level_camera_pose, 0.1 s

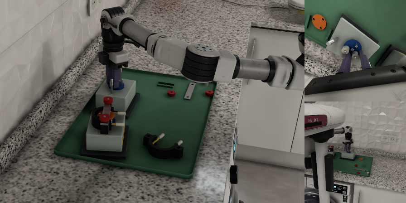R -93 765 1508, 0 100 0, 58 0 -82, 27. Base. Camera 1762, 2 48 88, 100 -5 0
R477691627500600500558500418027 B500500500

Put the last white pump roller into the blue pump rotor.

R479686628500600500559500419026
